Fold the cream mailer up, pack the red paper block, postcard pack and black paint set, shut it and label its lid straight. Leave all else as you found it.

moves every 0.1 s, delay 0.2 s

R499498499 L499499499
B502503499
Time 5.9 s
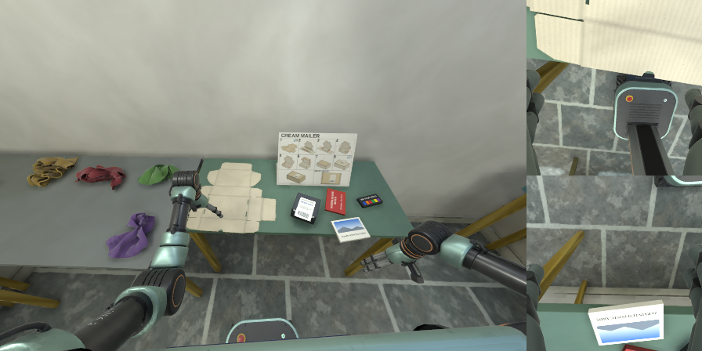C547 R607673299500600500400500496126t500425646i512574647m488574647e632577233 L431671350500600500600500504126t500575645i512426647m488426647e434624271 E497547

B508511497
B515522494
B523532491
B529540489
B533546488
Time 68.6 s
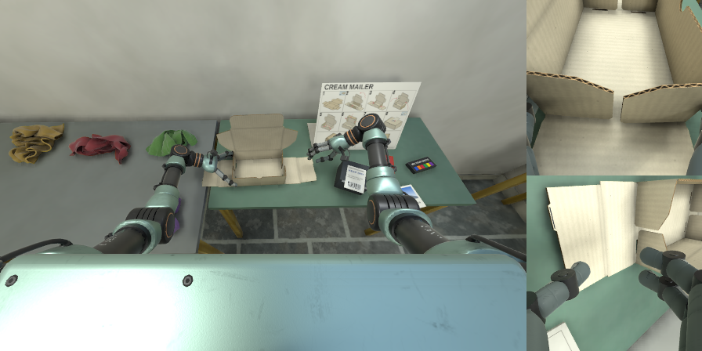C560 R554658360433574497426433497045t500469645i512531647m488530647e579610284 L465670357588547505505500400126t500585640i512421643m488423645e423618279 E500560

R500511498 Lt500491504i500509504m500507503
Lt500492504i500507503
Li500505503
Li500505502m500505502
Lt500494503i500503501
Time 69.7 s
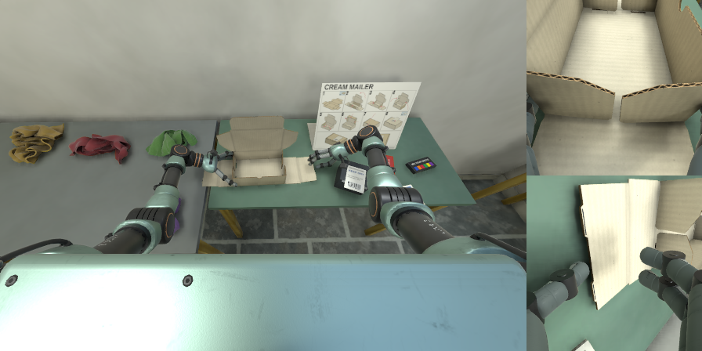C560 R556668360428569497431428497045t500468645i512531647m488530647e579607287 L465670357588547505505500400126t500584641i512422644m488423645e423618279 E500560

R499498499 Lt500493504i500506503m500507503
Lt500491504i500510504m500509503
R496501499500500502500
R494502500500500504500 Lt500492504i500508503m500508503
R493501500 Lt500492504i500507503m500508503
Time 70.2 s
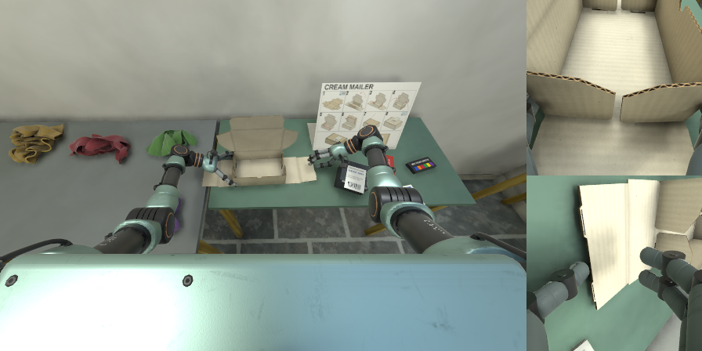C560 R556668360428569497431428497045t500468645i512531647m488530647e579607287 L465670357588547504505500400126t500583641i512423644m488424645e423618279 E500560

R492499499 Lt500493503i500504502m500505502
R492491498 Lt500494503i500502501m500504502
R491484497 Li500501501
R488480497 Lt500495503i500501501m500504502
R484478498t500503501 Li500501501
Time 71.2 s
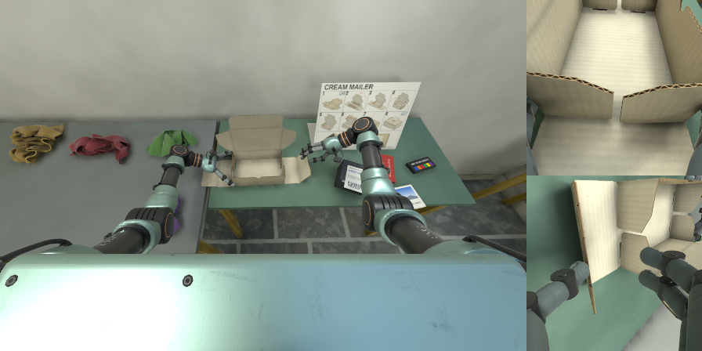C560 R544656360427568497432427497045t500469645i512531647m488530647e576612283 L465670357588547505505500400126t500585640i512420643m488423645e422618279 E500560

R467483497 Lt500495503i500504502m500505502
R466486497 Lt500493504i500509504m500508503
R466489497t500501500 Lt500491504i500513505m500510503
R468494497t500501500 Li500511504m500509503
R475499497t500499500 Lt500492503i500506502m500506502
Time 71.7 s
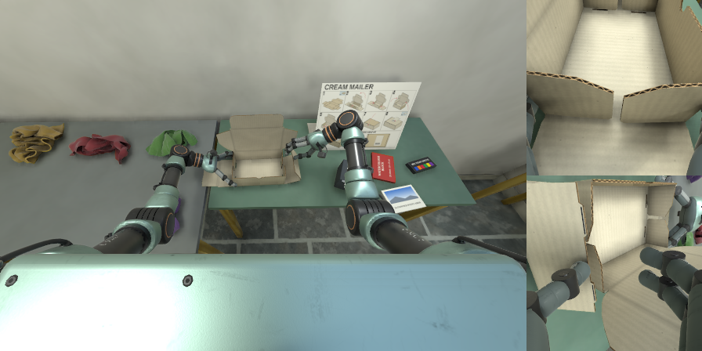C560 R526647359426567497433426497044t500469646i512531647m488530647e566615282 L465670357588547505505500400126t500584640i512421644m488423645e423618278 E500560

R486501498t500499500 Lt500492504i500506502m500507503
Li500507503m500506503
Rt500499500 Lt500493504i500504502m500505502
R505498499 Lt500494503i500502501m500504501
R516497500500500502500 Li500501500
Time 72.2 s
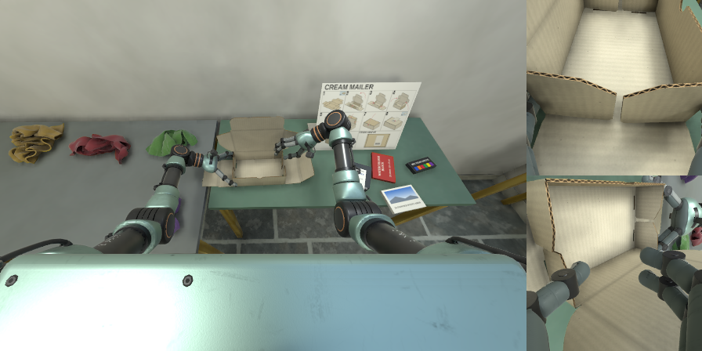C560 R517647359426567497433426497045t500469646i512531647m488530647e559616281 L466670357588547505505500400126t500584640i512424645m488424646e423618278 E500560

R530498501500500503500 Lt500495503i500500501
R542502501500500504500 Li500500501m500504502
R550506502500500505500 Li500501501
R552509502500500505500 Lt500495502m500504502
R552512502500500504500 Li500503501
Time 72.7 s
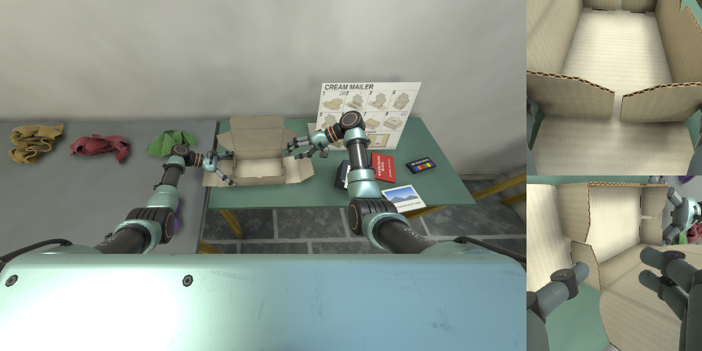C560 R531647359423563496437423497045t500468646i512531647m488530647e568615282 L466670357588547504505500400126t500584641i512420644m488423645e423618279 E500560

R550516502 Lt500496502
R542520502500500499500 Li500502500
R525525500500500497500 Lt500495503i500504502m500505502
R510527499501500496500 Lt500494503i500506502m500506502
R500516498 Lt500493504i500508504m500507503
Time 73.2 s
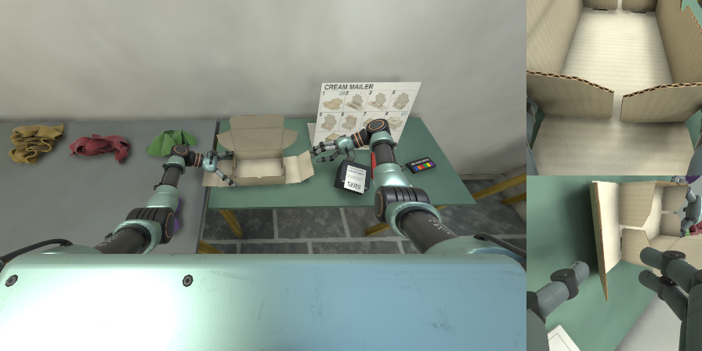C560 R557657361420560496440420497045t500468646i512531647m488530647e582606287 L465670357588547505505500400126t500584640i512420643m488423645e423618278 E500560

Lt500493503i500506502m500506502
Li500506502m500506502
Li500503502m500505502
R497499499 Li500504502m500506502
R487498499500500498500 Lt500491504i500509503m500509503
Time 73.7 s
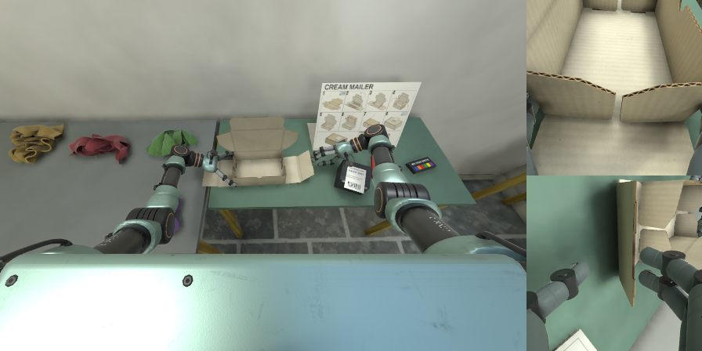C560 R558663361422562497438422497045t500468646i512531647m488530647e582605289 L465670357588547505505500400126t500583641i512423644m488424645e423618278 E500560

R477497498500500497500 Lt500492504i500509503m500507503
R471497496500500497500 Lt500493503i500505502m500505502
R470498496500500497500 Lt500494503i500502501
R471499497500500498500 Lt500495503i500501501m500504502
R475499498 Li500501501
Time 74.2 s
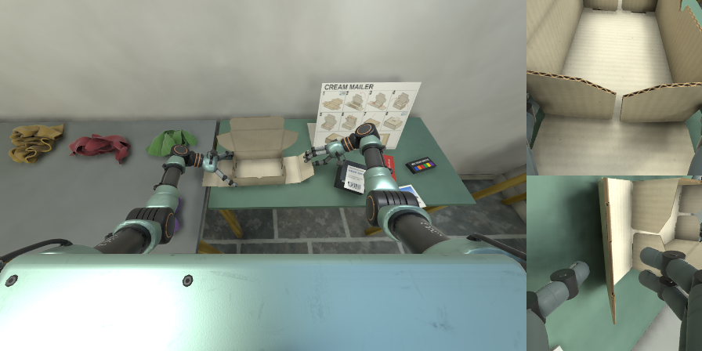C560 R548663360425566497435424497045t500468646i512531647m488530647e578609285 L465670357588547505505500400126t500583640i512423645m488424645e423618278 E500560

R479494498500500499500 Lt500496503i500501501
R481486498 Lt500496502i500501500
R481481498
R479480497 Lm500504501
R477480497 Li500501501
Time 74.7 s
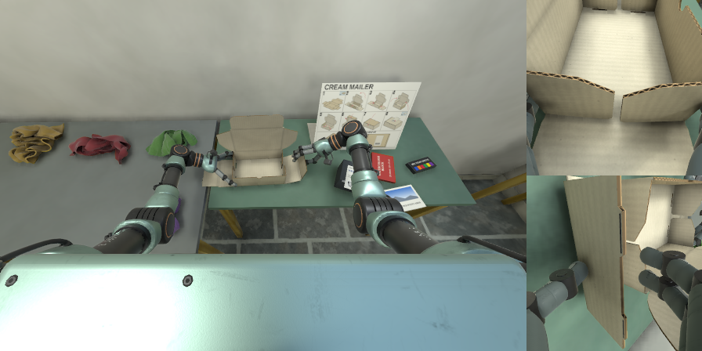C560 R536659360426568497433426497046t500467646i512531647m488530647e571614282 L465670357588547504505500400126t500584640i512421644m488423645e423618279 E500560

R475482497t500502500 Li500502501
R472485497 Lt500493503i500507503m500506503
R471489497 Lt500491504i500512505m500509504
R473494497 Lt500489505i500517506m500512504
R477496498 Lt500489505m500512504
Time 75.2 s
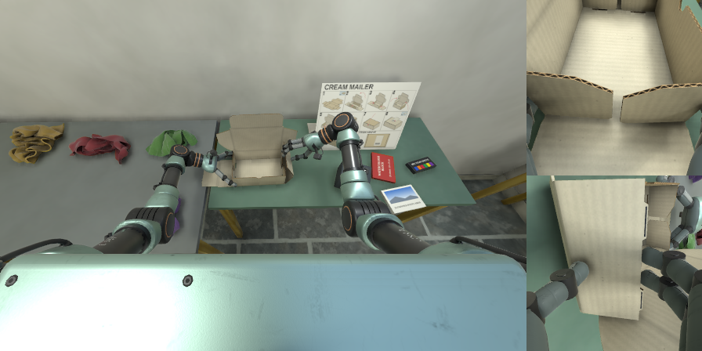C560 R523650359426568497432426497046t500468646i512531647m488531647e564616281 L465670357588547504505500400126t500584640i512421643m488423645e423618279 E500560

R488498498 Li500512505
R495499499 Lt500490505i500508504m500508503
Lt500492504i500505502m500505502
R503500499 Lt500493504i500504502m500504502
R513500499 Lt500494503i500502501
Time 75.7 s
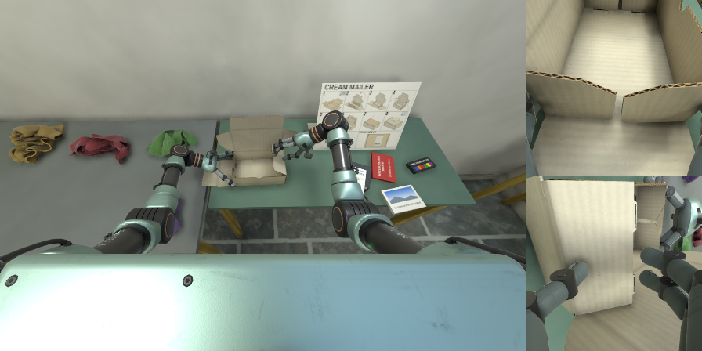C560 R515648359426568497433426497046t500468646i512531647m488531647e557617281 L465670357588547505505500400126t500584640i512424645m488425646e423618279 E500560

R524500500500500501500 Li500501501m500504502
R529496501500500503500 Li500501500
R532494501500500504500 Lt500495502
R538499501500500505500 Lt500496502i500501500m500504501
R545506502500500505500t500499500
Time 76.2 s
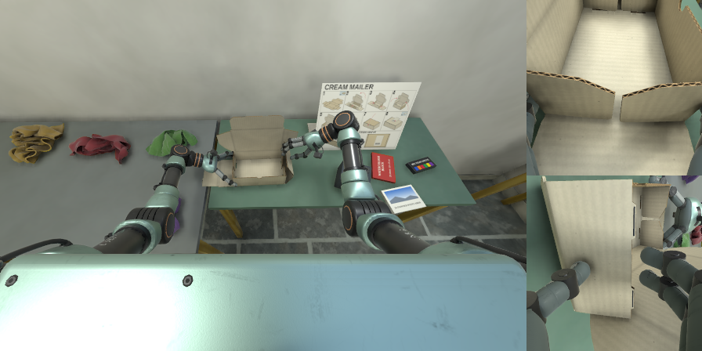C560 R526647359424565497435424497045t500469646i512531647m488531647e564616282 L465670357588547505505500400126t500584641i512421644m488423645e423618279 E500560

R549510502500500505500
R548512501500500503500 Li500503501m500505502
R545516501 Lt500493504i500508503m500507503
R538520501500500498500 Lt500491504i500510504m500508503
R521524500500500497500 Lt500490505i500511505m500509504
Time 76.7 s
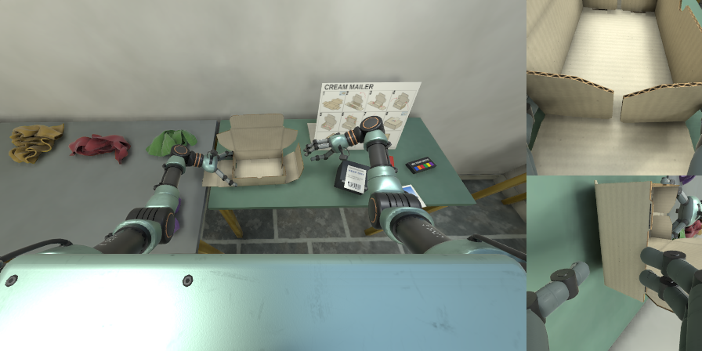C560 R550652360420559496441419497046t500468646i512531647m488531647e579610284 L465670357588547505505500400126t500584640i512421643m488423645e423618278 E500560

R507525499500500497500 Lt500491504m500509503
R500515499 Lt500492504i500506503m500507503
R499503499 Lt500493504i500505502m500505502
Lt500494503i500503501m500504502
Lt500494503i500501501
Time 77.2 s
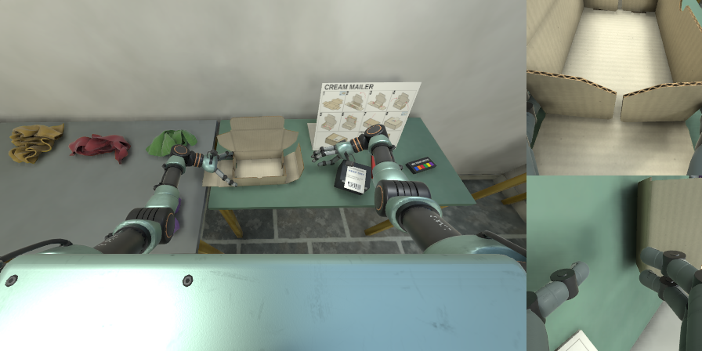C560 R559663361421562496439421497046t500468646i512531647m488531647e582604290 L466670357588547505505500400126t500584641i512424645m488424646e423618278 E500560

Lt500496502i500501500m500503501
L500499500t500499500m500501500
L501499500t500501499i500501500m500500499
Lt500502499i500499500m500498499
Lt500501499i500499499
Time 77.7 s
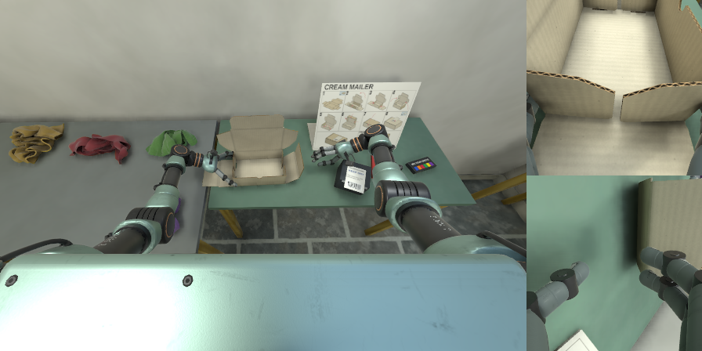C560 R558663361422562496438421497046t500468646i512531647m488531647e582604290 L465670357588547505505500400126t500585640i512422644m488423645e423618279 E500560

Li500501500
Lt500498501
hold
Lt500490506i500504502m500507503
L499498498t500482509i500510505m500513505
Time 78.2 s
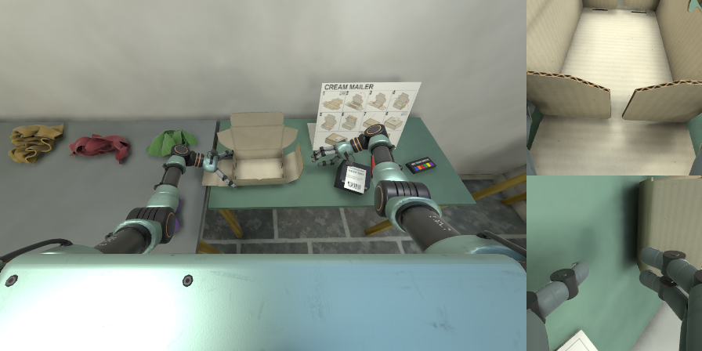C560 R558663361422562496438421497046t500468646i512531647m488531647e582604289 L466670357588547505505500400126t500589637i512418642m488420644e423618279 E500560

Lt500475510i500517506m500519506
Lt500480508
Lt500487506i500509504m500514505
Lt500491504i500505503m500510504
Lt500495502i500502501m500507503
R492497499 Lt500497501i500501500m500505502
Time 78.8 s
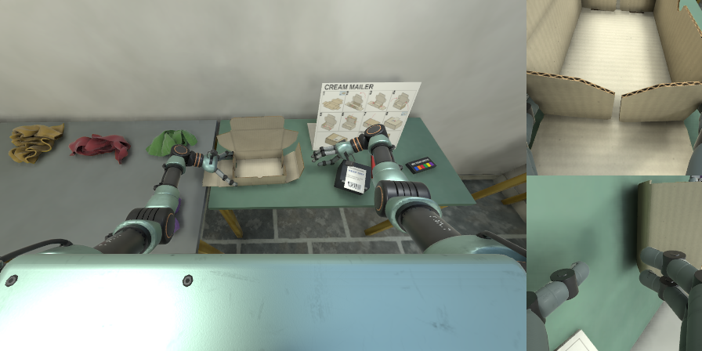C560 R558663361422562496438421497046t500468646i512531647m488531647e582604289 L466670357588547504505500400126t500582641i512423644m488424645e423618278 E500560

R479494499500500501500 Lt500498501i500501500m500505502
R471493498500500502500 Lt500498501i500499500m500504502
R469492498500499503500 Lt500498501i500499500
R478494499 Lt500498501m500503501
R490497499500500501500 Lm500503501
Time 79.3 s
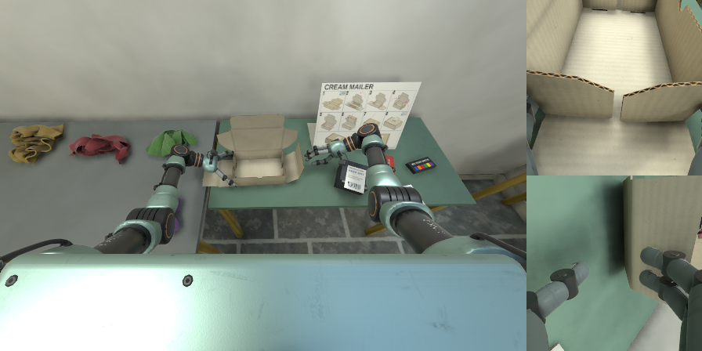C560 R549661361420560496440420497046t500468646i512531647m488531647e579607287 L466670357588547505505500400126t500584640i512420643m488423645e423618278 E500560

Li500501500
Lm500502501
Lt500497502
Lt500495502i500504502m500505502
Lt500492504i500507503m500508503
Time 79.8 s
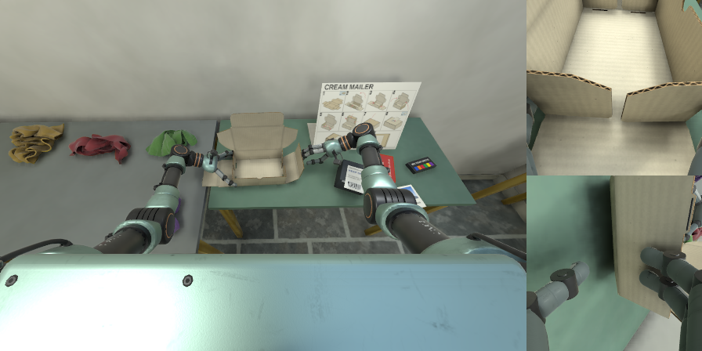C560 R545660361420559496441419497046t500468646i512531647m488531647e576609287 L466670357588547505505500400126t500586639i512419642m488422644e423618278 E500560

hold
R494497498 Lt500488505i500510504m500511504
R484495495500501500500 Lt500486507i500511505m500513505
R474494494 Lm500513505
R469493495
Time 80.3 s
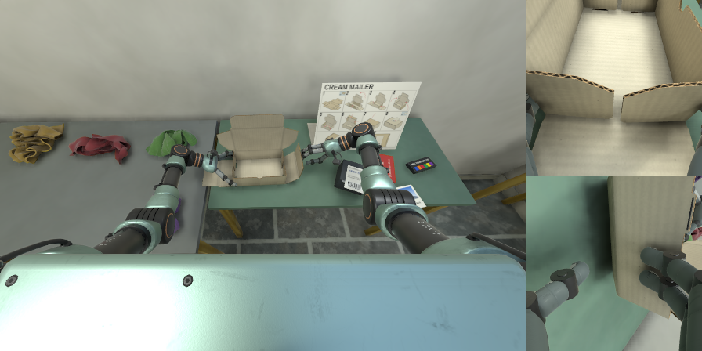C560 R543659361420559496441419497046t500468646i512531647m488531647e576609286 L466670357588547505505500400126t500583640i512423644m488424645e423618278 E500560

R468493497 Lt500491504i500505502m500510503
R467495497 Lt500493503i500502501m500507503
R469496497 Lt500495502i500501500m500506502
R472496497 Lt500495502i500501500m500505502
R478499498501500497500m500501500 Lt500496502i500501500
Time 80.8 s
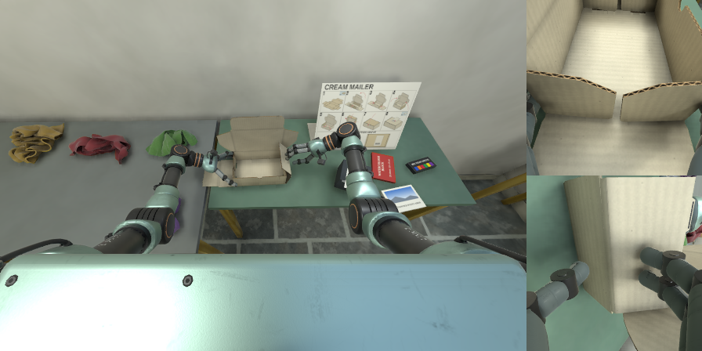C560 R527657359420559496441419498045t500468646i512531647m488530647e568615282 L466670357588547504505500400126t500583641i512423644m488424646e423618278 E500560

R487503498501500492500 Li500500501m500504502
R492505498501500488500 Lt500497502
R493507498501500487500 Li500501501m500504502
R493508499501500485500
R495508499500500482500i500499500 Lm500504501
